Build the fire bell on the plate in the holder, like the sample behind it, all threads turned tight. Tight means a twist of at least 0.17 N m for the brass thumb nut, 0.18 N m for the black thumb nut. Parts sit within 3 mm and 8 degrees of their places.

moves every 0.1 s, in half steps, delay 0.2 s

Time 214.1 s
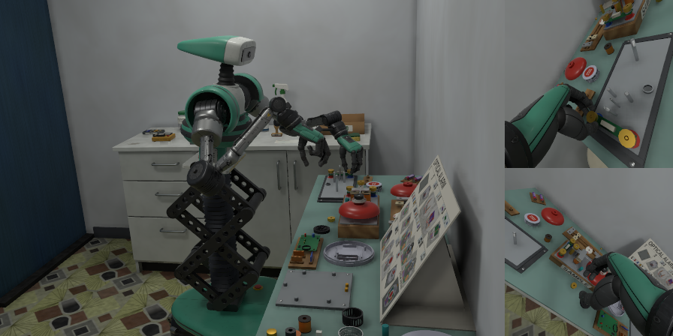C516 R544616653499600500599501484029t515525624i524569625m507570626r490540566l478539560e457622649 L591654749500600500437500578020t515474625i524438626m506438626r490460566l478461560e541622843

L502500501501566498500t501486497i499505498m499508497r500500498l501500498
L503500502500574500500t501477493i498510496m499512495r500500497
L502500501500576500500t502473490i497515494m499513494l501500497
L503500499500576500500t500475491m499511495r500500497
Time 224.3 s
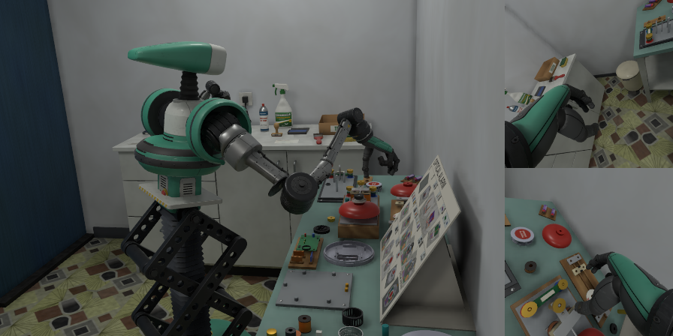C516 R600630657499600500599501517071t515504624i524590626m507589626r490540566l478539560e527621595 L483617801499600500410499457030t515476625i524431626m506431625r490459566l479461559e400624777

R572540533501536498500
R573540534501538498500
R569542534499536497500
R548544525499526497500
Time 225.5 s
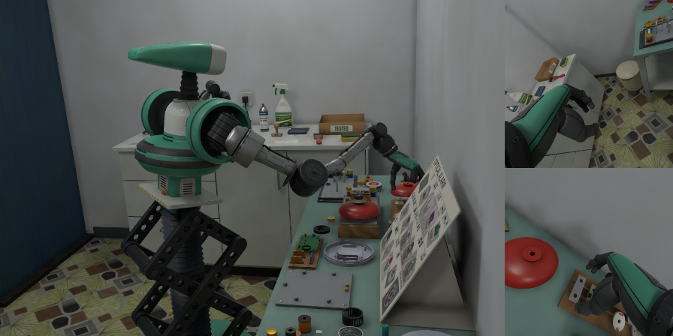C516 R625649670499600499596501472071t515504624i524590626m507589626r490540566l478539560e536620624 L483617801499600500410499457030t515476625i524431626m506431625r490459566l479461559e400624777

R499534502
R499526502
R500518500
hold
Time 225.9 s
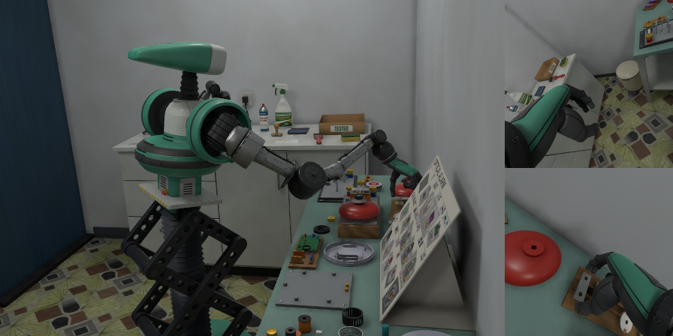C516 R625656670500600499596500472071t515504624i524590626m507589626r490540566l478539560e535622624 L483617801499600500410499457030t515476625i524431626m506431625r490459566l479461559e401624777

R500502500
hold
Rt500506500i500495500m500494500
Rt500511500i500490500m500489500
Rt500512500i500489500m500489500
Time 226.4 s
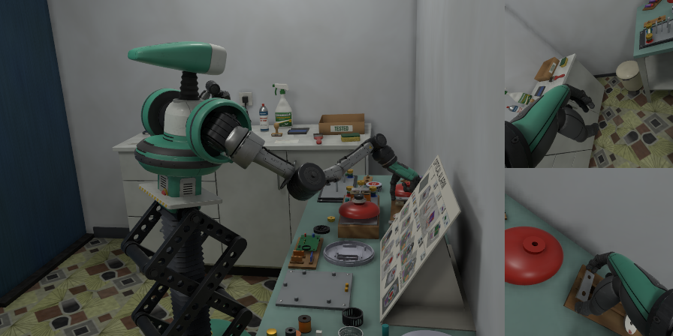C516 R625658670500600499596500472071t515504624i524590626m507589626r490540566l478539560e535622624 L483617801499600500410499457030t515476625i524431626m506431625r490459566l479461559e401624777

Rt500502500i500501500m500500499
Rt501507500i499501500m500500499r500501498l500501498
Rt501510500i499500500m499498499r500500497l501500497
Rt501509500i499497500r500500497l501501497
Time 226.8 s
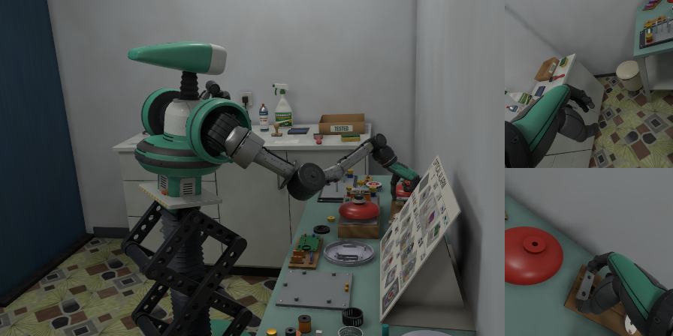C516 R625658670500600499596500472061t515508625i524583626m507583626r490540566l478539560e535622624 L483617801499600500410499457030t515476625i524431626m506431625r490459566l479461559e401624777

Rt500509499i500494499m500493499r500500497l501501497
Rr500500497
Ri500495500r500500497l500500498
Rr500500497l500500498
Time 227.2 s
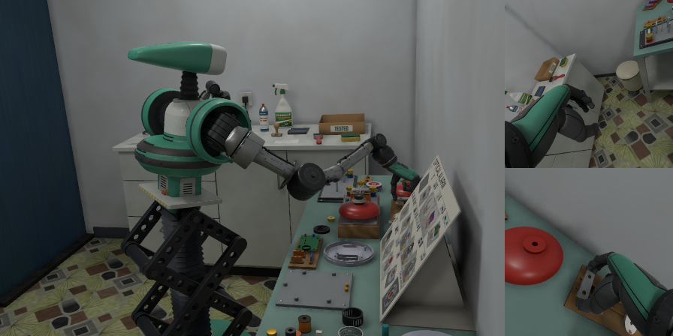C516 R625658670500600499596500472060t515510624i524585625m506584625r490540562l479540556e535622624 L483617801499600500410499457030t515476625i524431626m506431625r490459566l479461559e401624777

hold
Rt500510500r500501497l500501498
hold
hold
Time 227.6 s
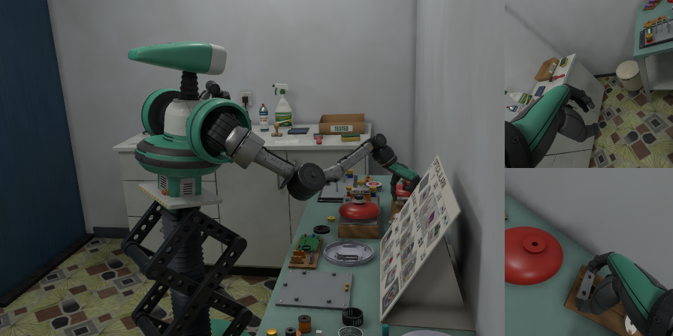C516 R625658670500600499596500472060t515509624i524584626m507584625r490540559l479540553e535622624 L483617801499600500410499457030t515476625i524431626m506431625r490459566l479461559e401624777

R499472502r500501499l500501499
R496446507
R480432527
R460442553r499501499
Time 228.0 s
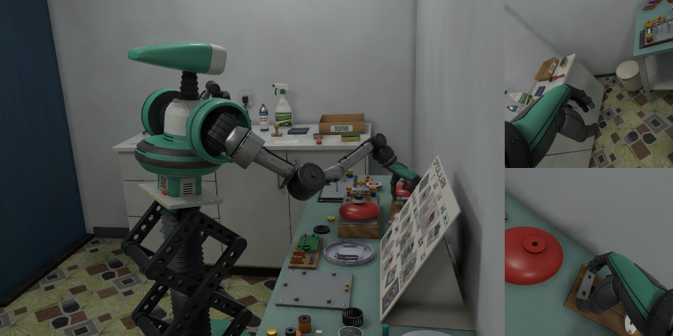C516 R625657670499600499596500472060t515509624i524584626m507584625r490541557l478541552e535622624 L483617801499600500410499457030t515476625i524431626m506431625r490459566l479461559e400624777

R445460576503498499500
R439482584e496506536
R436496589500498500500e493506539
R437496591500498500500
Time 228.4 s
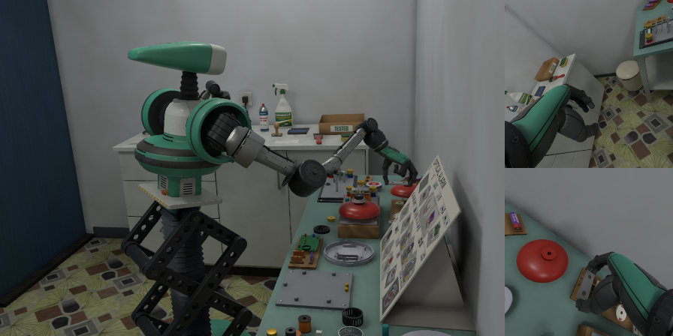C516 R616645681500600500596500472060t515509624i524584626m507584625r490542556l478542551e535622630 L483617801499600500410499457030t515476625i524431626m506431625r490459566l479461559e400624777

R437496591
R436494589
R436494589500498500500
R436496589502496501500
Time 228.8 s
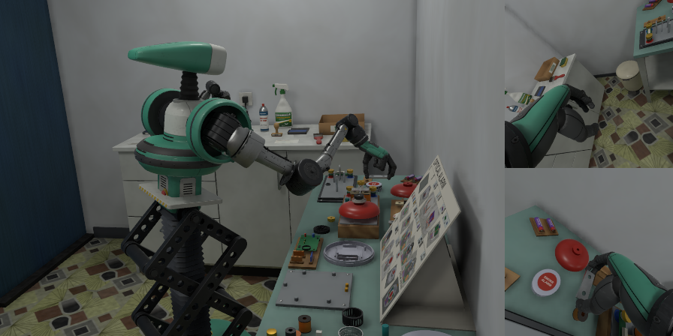C516 R603644700500600500596499473060t515509625i524584626m507584625r489542556l478542551e533623640 L483617801499600500410499457030t515476625i524431626m506431625r490459566l479461559e401624777

R437496588
R436496589
R436494589501498498500
R439498584e480486556
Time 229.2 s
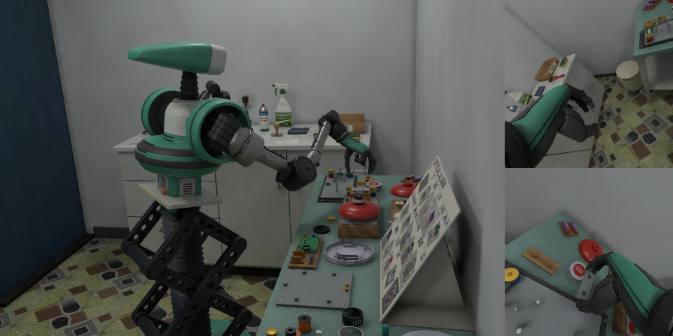C516 R592644715500600500597500475060t515509624i524584626m507584625r489542556l478542551e530622649 L483617801499600500410499457030t515476625i524431626m506431625r490459566l479461559e400624777

R453510563
R473522537
R490520515502498501500
R498508503
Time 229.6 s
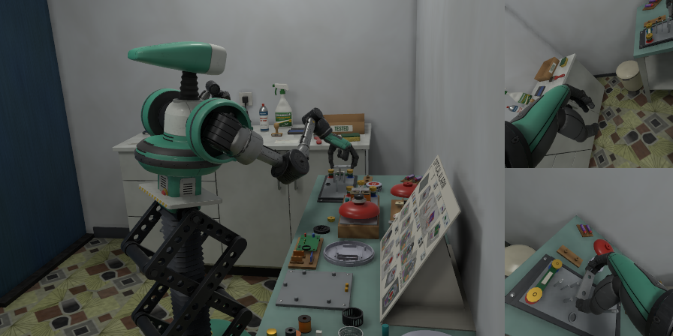C516 R580644732501600501597499475060t515509624i524584626m507584625r489542556l478542551e526620661 L483617801499600500410499457030t515476625i524431626m506431625r490459566l479461559e400624777

hold
hold
R498506499499500502500
R497512501
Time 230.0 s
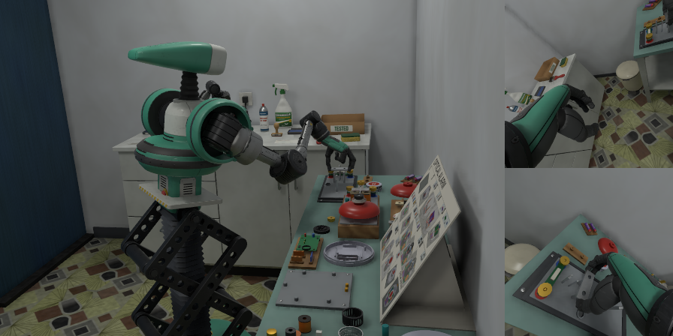C516 R579646734501600501597500476060t515509624i524584626m507584625r489542556l478542551e524621662 L483617801499600500410499457030t515476625i524431626m506431625r490459566l479461559e401624777

R497514501
R498512499
R499510497
R500508500
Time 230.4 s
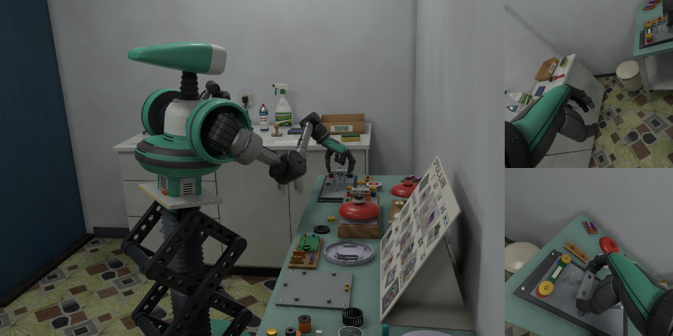C516 R578649734500600501597500476060t515509624i524584626m507584625r489542556l478542551e524621662 L483617801499600500410499457030t515476625i524431626m506431625r490459566l479461559e401624777

R500506500t499510500i500496500m500495500r500501500
hold
hold
hold
